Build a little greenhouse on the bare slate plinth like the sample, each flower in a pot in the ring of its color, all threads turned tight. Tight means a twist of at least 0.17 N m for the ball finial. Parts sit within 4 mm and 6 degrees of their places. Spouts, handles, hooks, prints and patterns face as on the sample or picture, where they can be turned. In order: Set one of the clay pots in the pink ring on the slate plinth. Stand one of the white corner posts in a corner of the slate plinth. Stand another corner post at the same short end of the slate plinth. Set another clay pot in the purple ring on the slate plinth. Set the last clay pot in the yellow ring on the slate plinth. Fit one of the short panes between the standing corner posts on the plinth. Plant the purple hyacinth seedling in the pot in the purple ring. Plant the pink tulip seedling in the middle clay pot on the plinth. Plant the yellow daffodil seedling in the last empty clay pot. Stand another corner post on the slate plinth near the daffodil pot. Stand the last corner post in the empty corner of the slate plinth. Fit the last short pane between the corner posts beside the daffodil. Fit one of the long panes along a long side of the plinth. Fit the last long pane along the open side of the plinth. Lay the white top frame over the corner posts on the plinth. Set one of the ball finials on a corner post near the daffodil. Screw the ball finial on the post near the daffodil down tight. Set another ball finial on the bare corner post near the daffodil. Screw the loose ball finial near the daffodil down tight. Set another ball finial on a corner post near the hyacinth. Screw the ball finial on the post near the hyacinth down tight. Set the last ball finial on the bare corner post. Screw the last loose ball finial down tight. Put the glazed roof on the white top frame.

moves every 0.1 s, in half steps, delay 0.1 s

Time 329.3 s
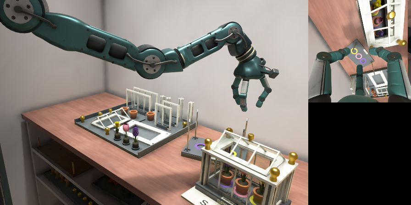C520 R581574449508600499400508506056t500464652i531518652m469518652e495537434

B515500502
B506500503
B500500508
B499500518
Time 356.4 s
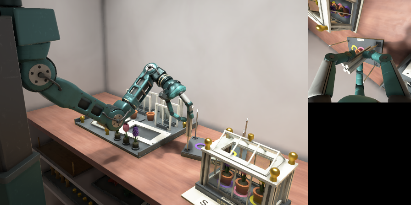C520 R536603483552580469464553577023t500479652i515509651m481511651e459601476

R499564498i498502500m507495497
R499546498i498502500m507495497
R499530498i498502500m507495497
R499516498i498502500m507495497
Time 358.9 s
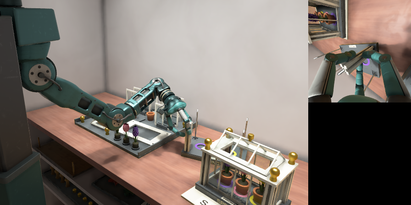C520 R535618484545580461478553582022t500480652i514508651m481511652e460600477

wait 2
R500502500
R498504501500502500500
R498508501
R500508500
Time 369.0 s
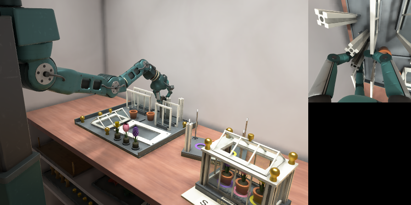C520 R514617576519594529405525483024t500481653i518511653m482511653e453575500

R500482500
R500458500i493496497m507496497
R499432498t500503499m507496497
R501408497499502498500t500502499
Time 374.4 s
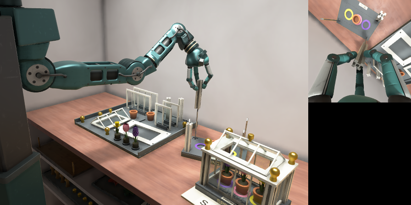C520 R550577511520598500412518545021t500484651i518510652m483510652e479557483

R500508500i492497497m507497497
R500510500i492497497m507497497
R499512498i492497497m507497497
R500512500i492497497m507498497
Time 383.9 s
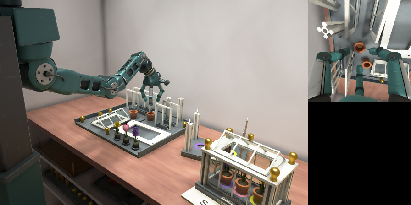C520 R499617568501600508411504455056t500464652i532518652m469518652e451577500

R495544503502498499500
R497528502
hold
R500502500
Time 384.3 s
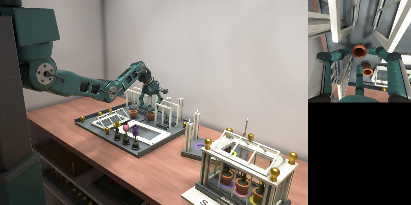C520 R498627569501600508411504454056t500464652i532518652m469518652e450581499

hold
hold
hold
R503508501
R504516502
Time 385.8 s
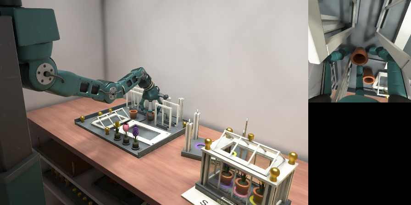C520 R498634569501600508411504454056t500464652i532518652m469518652e450581499

Rt500505500i496498500m504498500
hold
Rt500505500i496498500
Rt500505500i496498500m504498500
Rt500505500i496498500m504498500
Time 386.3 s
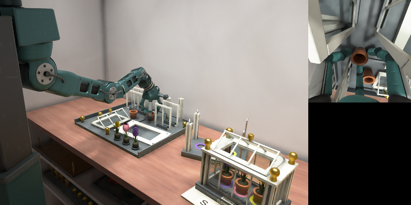C520 R498634569501600508411505454047t500469652i528516652m472516652e450581499

Rt500502500i496498500
Ri499499500m501499500
Rt500504498i495497498m505497498
Rt500508497i491495496m510494496
Rt500510497i489494496m512493496
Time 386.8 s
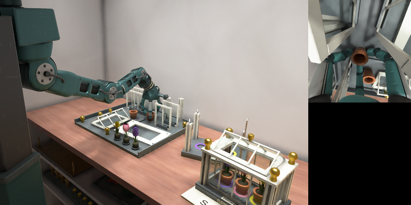C520 R498634569501600508411505454042t500471652i526515652m474515652e450581499

R500494500t500509497
R500480500
R501458497
R504434495
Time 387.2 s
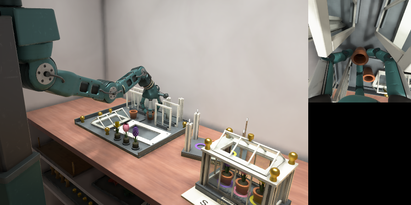C520 R498631569501600508411504454041t500472652i525515652m474515652e450581499

R506412491
R510396489501502502500
R517394478
R527398463498504501500
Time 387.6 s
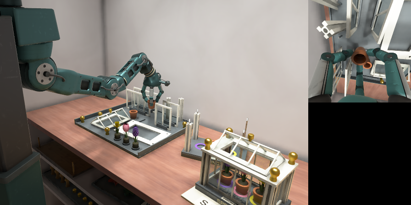C520 R500612567500600509411504455041t500472652i525515652m474515652e452577500

R539418446498506501500
R552442428500508500500
R563466415500510500500
R567480410498510501500
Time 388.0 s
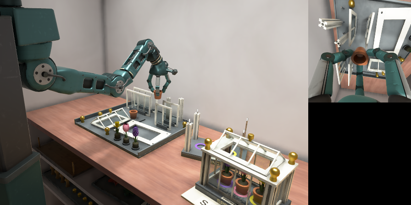C520 R509597555501600509409505459041t500472652i525514652m474515652e458574497

R566484408498510501500
R566486408500510500500
R567486410500510500500
R566486408498510501500
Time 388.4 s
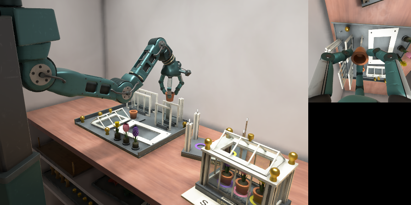C520 R523594536501600509406504466041t500472652i525515652m474515652e467577488

R565484411498508501500
R566484408500510500500
R566488408499510498500
R566494408499510498500
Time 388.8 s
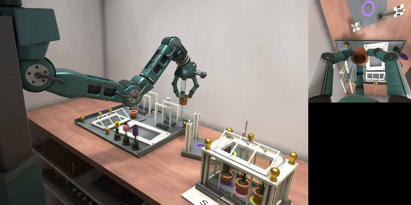C520 R537591516501600509404504472041t500472652i525514652m474515652e477576478

R561514419500508500500
R552542428500508500500
R539574446500506500500
R527596463500504500500
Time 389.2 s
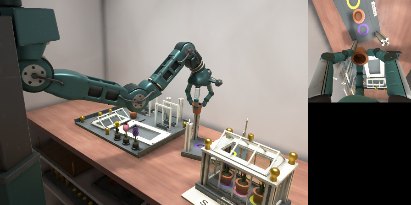C520 R549596500502600508402504478041t500472652i525514652m474515652e483577468

R518602475
R514600480499502498500
R511588484499502498500
R508572486
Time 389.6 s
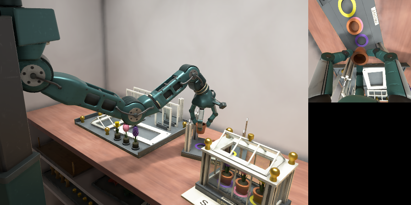C520 R553617495502600508402504480041t500472652i525514652m474515652e480587462

R505552490500502500500
R503534493
R502518496
hold
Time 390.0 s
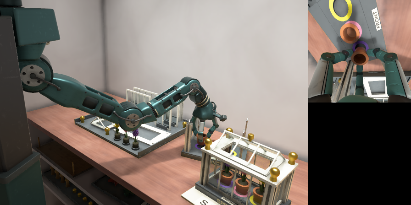C520 R554627493502600508402503481041t500472652i525514652m474515652e478592460

R500500500
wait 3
Ri490495496m511493495
R500500500
R500508500
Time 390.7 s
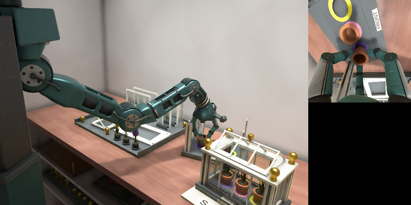C520 R554627492502600508402504481041t500472652i525515652m474515652e478592459

R502516499
R502518499
R500514500
R498508501
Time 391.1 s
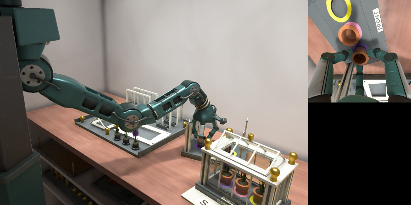C520 R554630492502600508402504481041t500472652i525515652m474515652e478593459

hold
R500500500
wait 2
R500500500t500504499i495497498m506496498
Rt500501500i499500500m501500500
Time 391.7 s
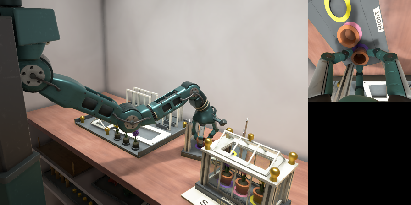C520 R554631492502600508402504481041t500472652i525515652m474515652e478593459

Rt500499500i501500500m499500500
Rt500498500i501501500m499501500
Rt500498500i502501500m498501500
Rt500497500i502501500m498501500
Rt500495500i504503500m496502500
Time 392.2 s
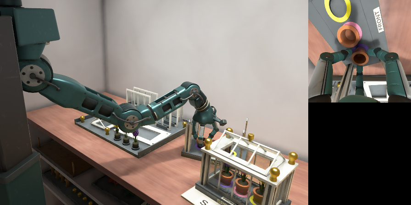C520 R554631492502600508402504481046t500469653i527516652m472516652e478593459

Rt500495500
hold
hold
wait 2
R498488501
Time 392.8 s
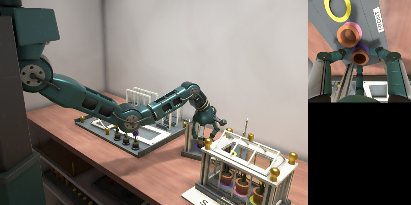C520 R554631492502600508402504481056t500464653i531518652m469518653e478593459

R498472504
R494448509
R490428511
R483408515
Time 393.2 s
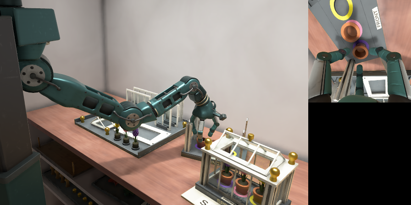C520 R553624494502600508402504481056t500464653i531518652m469518653e478592460

R477400521501498502500
R465402535
R455416549499496503500
R441438561498496501500
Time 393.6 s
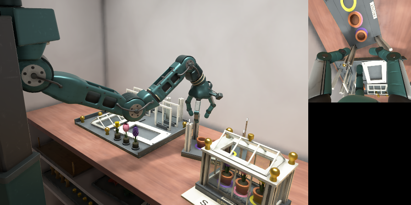C520 R548604499502600509402504480056t500464653i531518652m469518653e481585465

R432458572500494500500
R426484575501496502500
R425504576499496503500
R423516577499494503500
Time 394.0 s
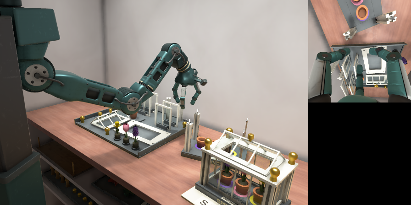C520 R533597514501600509403503477056t500464653i531518652m469518653e476582475

R424516579499494503500
R424516579501496502500
R422516580501496502500
R423516577501494502500
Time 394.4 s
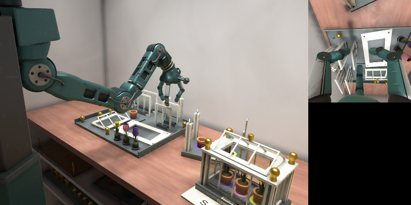C520 R517600531500600509404502473056t500464653i531518652m469518653e467585484

R423516577501494502500
R424518579501494502500
R426522578
R426526578500496500500
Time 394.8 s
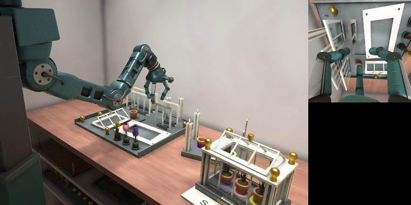C520 R501604547498600509405501469056t500464653i531518652m469518653e457586492

R426534575498494501500
R430540573501494502500
R430544570501496502500
R436546565501496502500
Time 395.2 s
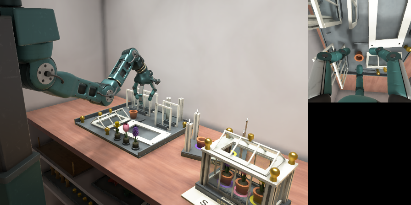C520 R486611563497600508406500466056t500464653i531518652m469518653e447584499

R445548557
R461550540
R474546527503498501500
R487536513
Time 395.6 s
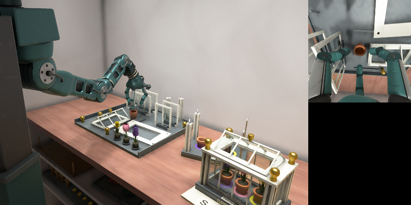C520 R476622574496600508407500464056t500464653i531518652m469518653e440582503

R494524506
R498512504500500500500
R498504501
hold
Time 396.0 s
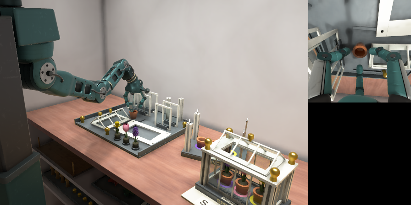C520 R474626575496600509407499464056t500464653i531518652m469518653e438583503

hold
hold
R500508500
R500518500499500498500
R500530500
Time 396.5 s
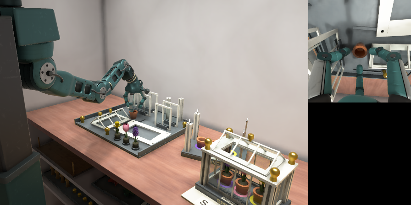C520 R474627575496600509407499464056t500464653i531518652m469518653e438583503

R500534500
R500528500
R500516500
R500506500
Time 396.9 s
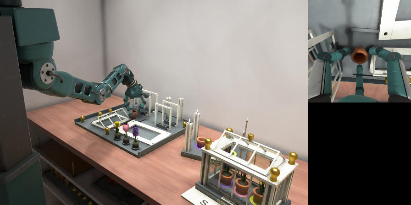C520 R474633575497600508407500464056t500464653i531518652m469518653e438585502

R500502500
hold
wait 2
Rt500505500i496498500m504497500
hold
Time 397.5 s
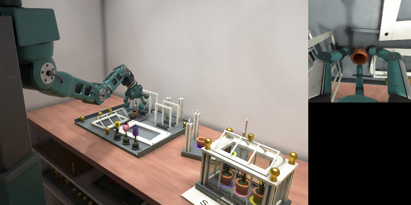C520 R474634575497600508407500464055t500464653i531518652m469518653e438585502

Rt500505500i496498500m504497500
Rt500505500i496498500m504497500
Rt500505500i496498500m504497500
Rt500505500i496498500m504497500
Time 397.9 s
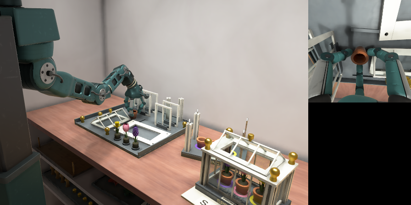C520 R474634575497600508407500464044t500471653i527515652m474515653e438585502

Rt500502499i498499499m502499499
Rt500505498i494496498m507496498
Rt500508497i490494496m511494496
Rt500509496i489494495m512493495
R500492500i489494496
R500480500
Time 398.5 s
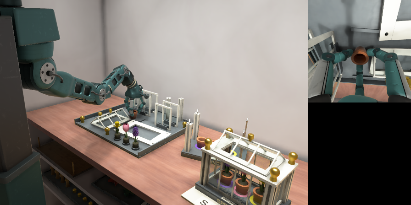C520 R474634575497600508407500464040t500472652i525515652m475514652e438585502

R500458500m510494496
R500434500
R500412500
R500396500
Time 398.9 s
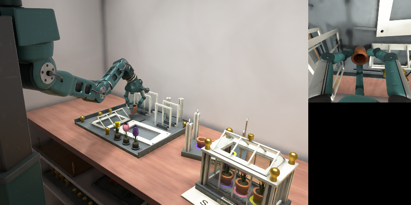C520 R474623575497600508407500464040t500472652i525515652m476514652e438583503

R499392498
R500394500
R500408500
R500426500
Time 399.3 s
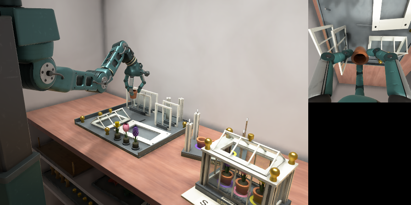C520 R474601575497600509407500464040t500472652i525515652m476514652e439573507

R500446500
R500464500
R500480500
hold
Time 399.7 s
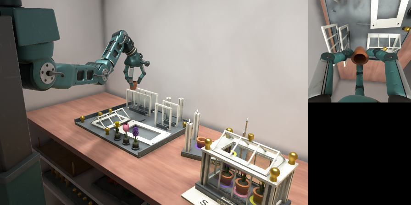C520 R474591575497600508407500464040t500472652i525515652m476514652e440565509

hold
hold
B497500497
B489500487
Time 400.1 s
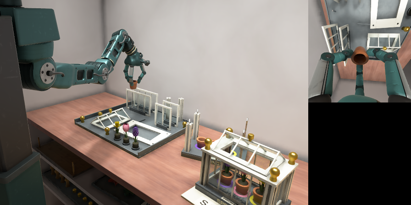C520 R474591575497600508407500464040t500472652i525515652m476514652e440564509

B476501471
R502494492 B464501455
B453502444
R501492490 B445503434
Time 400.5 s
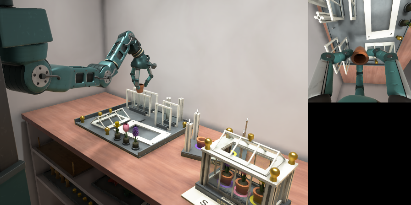C520 R486591558497600508404500472040t500472652i525515652m476514652e445564498

B440504427
B439504425
R498500501 B439504427
B442504430
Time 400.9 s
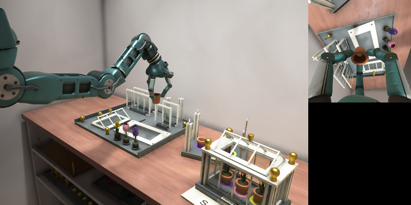C520 R506590514499600509400500493040t500472652i525515652m476514652e453564466

B447503437
B456503447
B466502460
R500504507 B478501475
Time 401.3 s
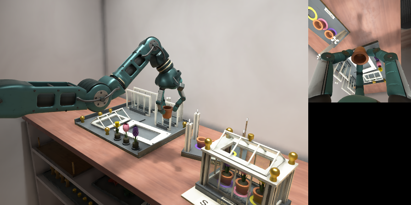C520 R515590474501600509401500511040t500472652i525515652m476514652e454565436

B492501491
R499504510 B506501496
B520501491
B533500482
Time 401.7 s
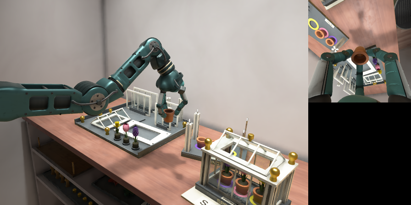C520 R516590470501600509401500514040t500472652i525515652m476514652e454565429

B545499474
R509504499t500508498i489493496 B554499470
B561499469
B565498468
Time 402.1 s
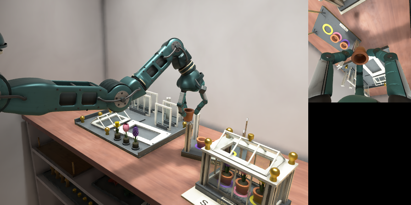C520 R538590474502600509402500521040t500472652i525514652m476514652e470565436

B565498467
B562498469
B555498473
B546499477
